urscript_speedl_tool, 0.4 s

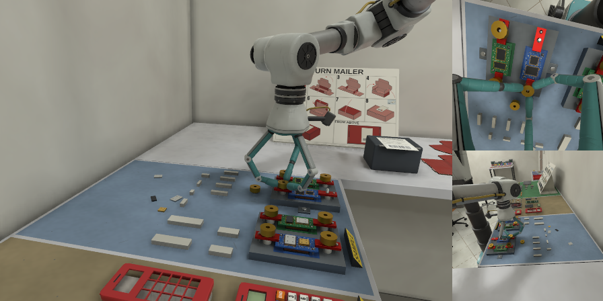R 129 286 600, 2 100 4, -52 4 -85, 22, tips 0 -16 162, 16 7 167, -14 12 166. Base. Camera 298, 0 30 95, 100 -2 0

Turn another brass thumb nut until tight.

speedl(in_tool([-0.042, -0.003, -0.051, 0.04, 0.02, 0.15]), a=5)
rq_move(212)
set_thumb([0.000, -0.011, 0.002])
set_index([0.010, 0.007, 0.001])
set_middle([-0.011, 0.004, 0.001])
set_base([0.000, 0.000, 0.000])
